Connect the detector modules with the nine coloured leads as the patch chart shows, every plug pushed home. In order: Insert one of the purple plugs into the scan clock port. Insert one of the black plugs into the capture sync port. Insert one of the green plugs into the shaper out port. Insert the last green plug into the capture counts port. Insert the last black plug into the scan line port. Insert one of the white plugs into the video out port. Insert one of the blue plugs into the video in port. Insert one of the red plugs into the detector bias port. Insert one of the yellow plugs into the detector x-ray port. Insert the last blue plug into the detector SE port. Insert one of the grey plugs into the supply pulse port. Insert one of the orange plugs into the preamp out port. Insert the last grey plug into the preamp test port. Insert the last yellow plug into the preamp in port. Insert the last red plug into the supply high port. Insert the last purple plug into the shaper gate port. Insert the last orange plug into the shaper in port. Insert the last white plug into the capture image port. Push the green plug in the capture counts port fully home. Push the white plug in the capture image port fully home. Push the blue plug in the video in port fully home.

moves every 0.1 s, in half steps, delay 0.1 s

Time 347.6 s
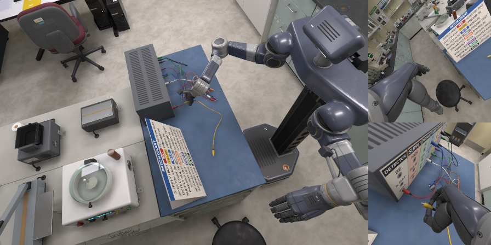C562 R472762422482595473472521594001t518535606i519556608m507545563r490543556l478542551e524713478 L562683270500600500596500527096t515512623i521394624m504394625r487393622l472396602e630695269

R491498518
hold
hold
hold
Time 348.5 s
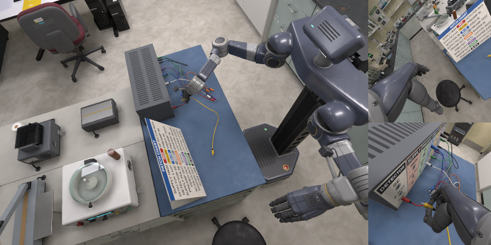C562 R466762425482595474473520594001t518535606i519556608m507545563r490543556l478542551e524712478 L562683270500600500596500527096t515512623i521394624m504394625r487393622l472396602e630695269

R460502489
R473500494501500498500t501509495i502491495
R488498499t501508496i502492496
Ri501493496
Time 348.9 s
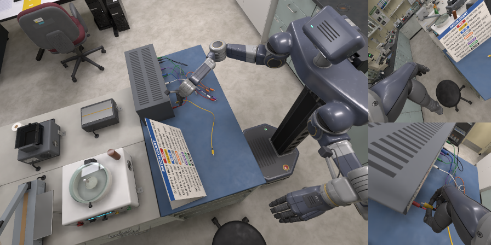C562 R457763422485596475473521594001t518535606i519556608m507545563r490543556l478542551e520711471 L562683270500600500596500527096t515512623i521394624m504394625r487393622l472396602e630695269

R501500502t501507497
hold
hold
hold
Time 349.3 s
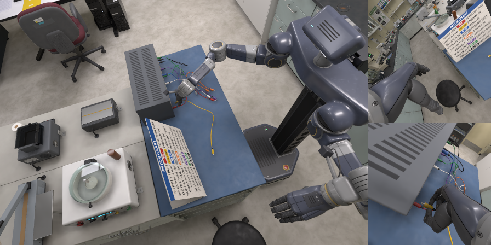C562 R457763422485596475473520594001t519535606i519556608m507545563r490543556l478542551e520711470 L562683270500600500596500527096t515512623i521394624m504394625r487393622l472396602e630695269

R494498498
R485498496e496494486
R483498495e496490486
R488500499
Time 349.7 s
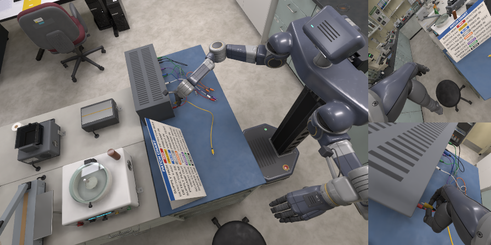C562 R455763421485596475473521594001t519535606i519556608m507545563r490543556l478542551e520711469 L562683270500600500596500527096t515512623i521394624m504394625r487393622l472396602e630695269

R490500499
R492498500
R492496498
R491498493
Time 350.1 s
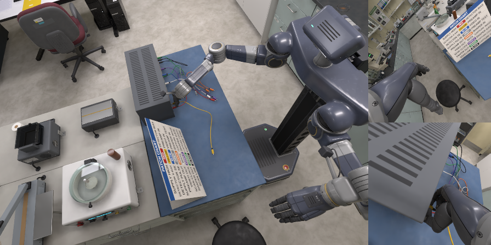C562 R453763421485596475473520594001t518535606i519556608m507545563r490543556l478542551e519710467 L562683270500600500596500527096t515512623i521394624m504394625r487393622l472396602e630695269

R490498493t502509495i502491495
R490498493499498502500t502511495i502489494
R490498493t502513494i502487493
R488500492t502514493i503486491
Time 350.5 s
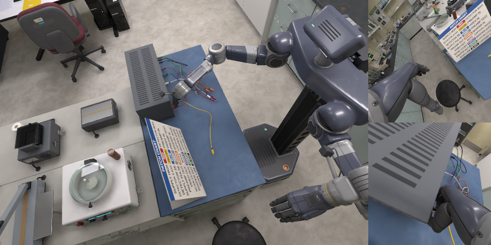C562 R451763420485596475473520594000t518535605i519556608m507545563r490543556l478542551e518710465 L563683270500600500596500527096t515512623i521394624m504394625r487393622l472396602e630695269

R486500492t503515492i503484490
R484498489t504516491i502483488
Ri503483489
hold
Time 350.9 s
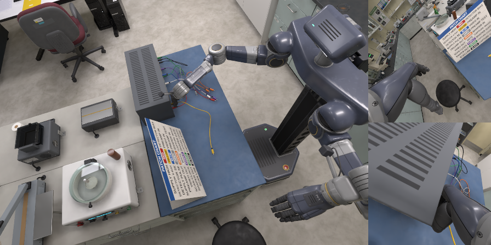C562 R450763419485596475473520594000t516536605i519556608m507545563r490543556l478542551e518710463 L562682270500600500596500527096t515512623i521394624m504394625r487393622l472396602e630695269

hold
hold
R502498499
R511498505
R511500505
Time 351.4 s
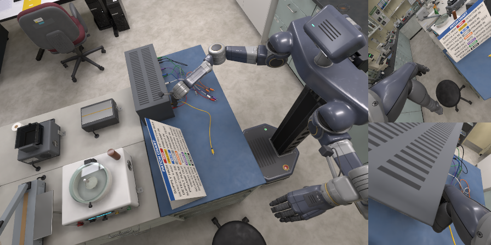C562 R450763420484596475473520594000t517536605i519556608m507545563r490543556l478542551e518710464 L562683270500600500596500527096t515512623i521394624m504394625r487393622l472396602e630695269

Rt503514492i503485490
R508498502t503512494i503487492
Rt503513493i503486491
Rt502511494i502488493
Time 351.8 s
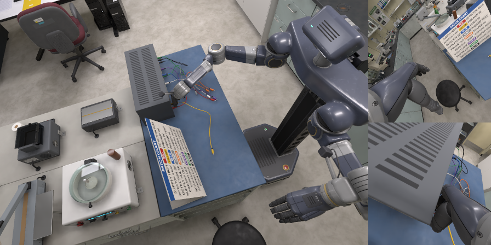C562 R450763420484595475472520594000t519536605i519556608m507545563r490543556l478542551e518710465 L562683269500600500596500527096t515512623i521394624m504394625r487393622l472396602e630695269

Rt500504498i501496498
Rt500499500i500501500
Rt499498500i498502499
Rt499497501i499503500
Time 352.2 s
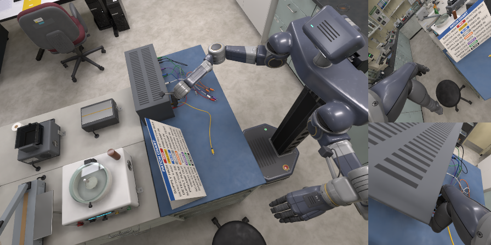C562 R451763420485596475472520594001t519535606i519557608m507545563r490543556l478542551e519710465 L562683270500600500596500527096t515512623i521394624m504394625r487393622l472396602e630695269

Rt499496501i499503500
Rt499493501i499507500m500499505r500498503l500499504
Rt499496500m500499506r500497504l500499503
Rm500500506r500499505l501498506
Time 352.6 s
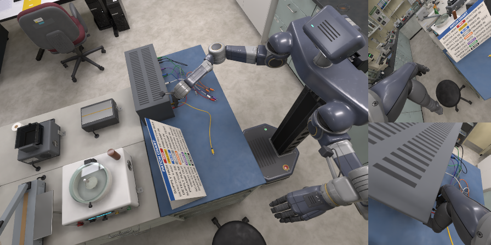C562 R451763420485596475473520594008t518530607i518562608m507544564r490543557l478541551e519710466 L562683270500600500596500527096t515512623i521394624m504394625r487393622l472396602e630695269

Rm500500506r500499503l500500503
R503498503t500501500m500500505l500500503
R507492504m500500504r500500502l500500502
R513484506r500500502
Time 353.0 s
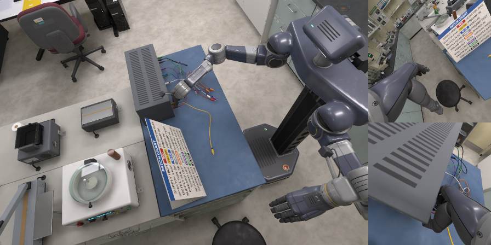C562 R451763420485596475473520594012t517528607i518566608m507544572r490540562l478540557e519710466 L562683270500600500596500527096t515512623i521394624m504394625r487393622l472396602e630695269

R522472510r500500502
R535464514500498500500r500500502l501500501e508482529
R549464524500492500500r500500502e516484546
R561472534502486501500r500500502e525492559
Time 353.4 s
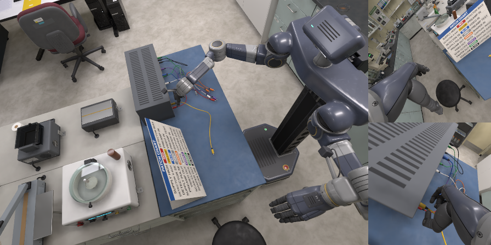C562 R456757422485596475472520594011t518528607i518566608m507544574r490540564l478540558e520708470 L562683270500600500596500527096t515512623i521394624m504394625r487393622l472396602e630695269

R567482544504478501500l500499501e536496572
R566494552505468504500e547498582
R549502555505454504500e559502585
R528508554507444506500e563502578
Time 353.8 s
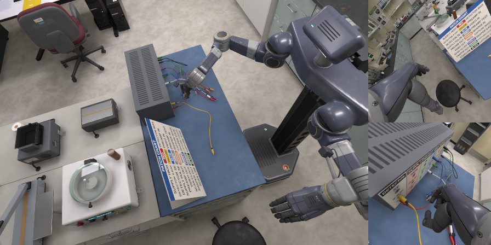C562 R470753431487596475456517588011t518529607i518566608m507544574r490540566l479539560e528707486 L562683270500600500596500527096t515512623i521394624m504394625r487393622l472396602e630695269

R506510552506440508500e569504573
R490508551506436510500e573508566
R481508551505434512500e575512559
R478512548503434511500e567520544
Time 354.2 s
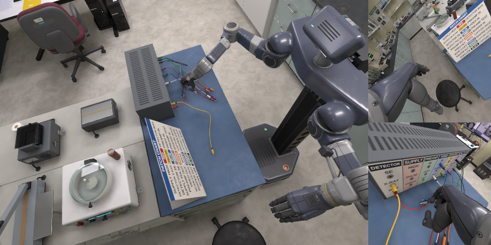C562 R472755442493597475421509560011t518529607i518566608m507544574r490540566l478539560e543707503 L562682270500600500596500527096t515512623i521394624m504394625r487393622l472396602e630695269

R468520541501442511500e547524526
R460530532499452510500e526524511
R460544522500468506500
R465552515499482504500
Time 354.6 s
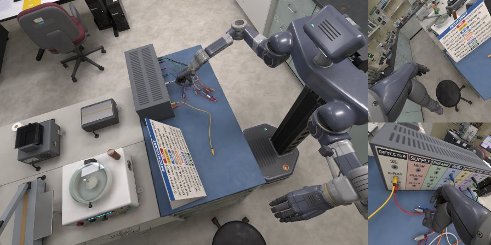C562 R465760451496597475402502521011t518529607i518566608m507544574r490540566l478539560e554712509 L562683270500600500596500527096t515512623i521394624m504394625r487393622l472396602e630695269

R477546508
R489532503499498502500
R498516501
hold
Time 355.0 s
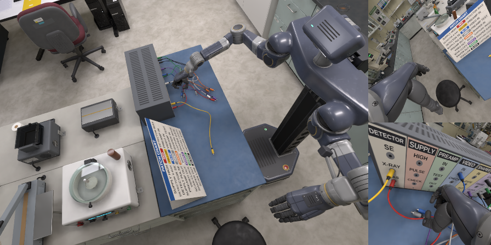C562 R460769453497597474401500512011t518529607i518566608m507544574r490540566l478539560e553718508 L562683270500600500596500527096t515512623i521394624m504394625r487393622l472396602e630695269

hold
hold
R505498497501500498500t499495500i499504500
R508498492499500496500t498487501i498512500
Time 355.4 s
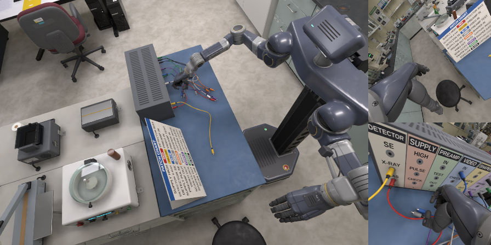C562 R460770453497597474401500512011t518528607i518566608m507544574r490540566l478539560e553718508 L562683270500600500596500527096t515512623i521394624m504394625r487393622l472396602e630695269

R510498488499500496500t497485508i498520512
R513498485500500494500t498483515i498517517e490490497
R515500485498500491500t502486515e490488497
R515500485498500491500t501492509
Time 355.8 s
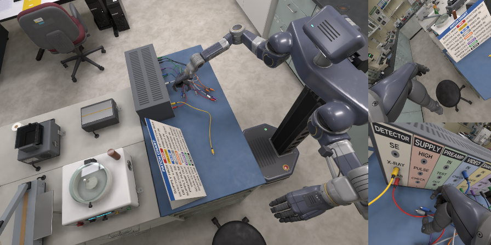C562 R462770450501597474401505512041t515510618i515588622m507544574r490540566l478539560e552717507 L562683270500600500596500527096t515512623i521394624m504394625r487393622l472396602e630695269

R513500485500500494500t501497503i500502501
R513500485500500494500t500500501i500502501
R515498485498500491500t500498500
R515498485498500491500t499498500
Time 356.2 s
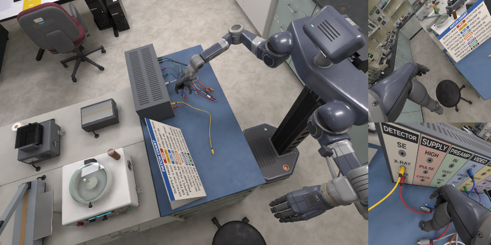C562 R465770446507596473401510512047t517505624i515590625m507544574r490540566l478539560e550716506 L562683270500600500596500527096t515512623i521394624m504394625r487393622l472396602e630695269

R513500485500500494500
R513500485500500494500t499500500
R515500485498500493500
R512502487498500493500
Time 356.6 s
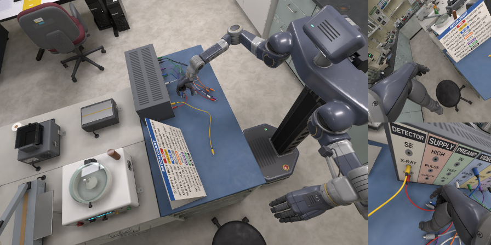C562 R468770443512595472402516512049t515503624i515590626m507544574r490540566l478539560e548715505 L562683270500600500596500527096t515512623i521394624m504394625r487393622l472396602e630695269

R509510490
R505516495501500498500
R502520499
R501520502e499504498
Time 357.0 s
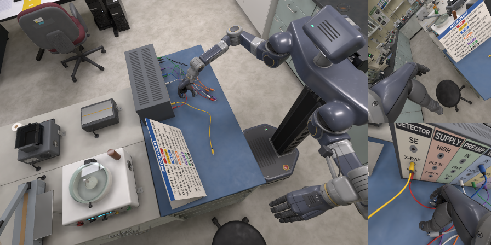C562 R469773441515595472403519512048t515503624i515590626m507544574r490540566l478539560e548717504 L562683270500600500596500527096t515512623i521394624m504394625r487393622l472396602e630695269

R507518506
R511514512
R519508520
R525500528
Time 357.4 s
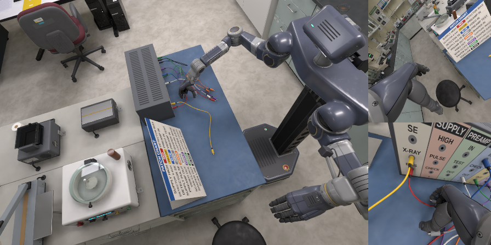C562 R471777442515595472403519512049t515503624i515590626m507544574r490540566l478539560e549718505 L562683270500600500596500527096t515512623i521394624m504394625r487393622l472396602e630695269

R527498530
R527498530
R526496526
R524490519t500501499i500498497e523490515
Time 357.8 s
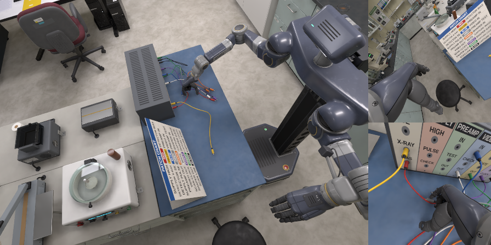C562 R476777449515595472403519512049t515503624i515590626m507544574r490540566l478539560e556719509 L562683270500600500596500527096t515512623i521394624m504394625r487393622l472396602e630695269

R511482512t501507494i501489484
R496478507499500502500t501511485i500498498
R486484506500498506500t500510484i500507504
R479492507500498506500t500509488
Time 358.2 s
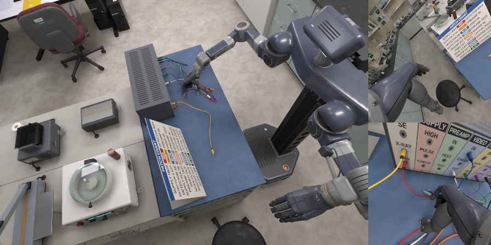C562 R477773451514595472402518512036t516513615i515585620m507544574r490540566l478539560e559717511 L562683270500600500596500527096t515512623i521394624m504394625r487393622l472396602e630695269

R477494506500500506500t500510495
R477494506500500506500t501510499
R479494507502500509500t500502499i500494500
R479494507502500509500t500503498i501484500m500500498r500500498l501501498
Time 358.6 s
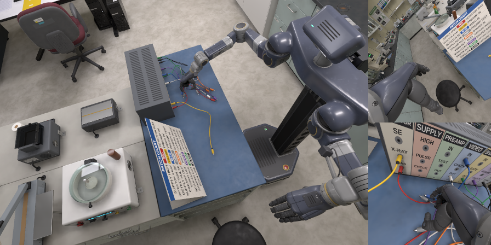C562 R472772453509596473401513512028t517524607i515591625m507544574r490540566l478539560e558717510 L562683270500600500596500527096t515512623i521394624m504394625r487393622l472396602e630695269

R479494507500500508500t500501500i500494491m500500501r500500501l501500500
R477494506500498506500t501504500i501493482r500500501
R477494508502498507500t501503501i500497484r500500501l500500501e492494498
R479494509502500509500i501493491
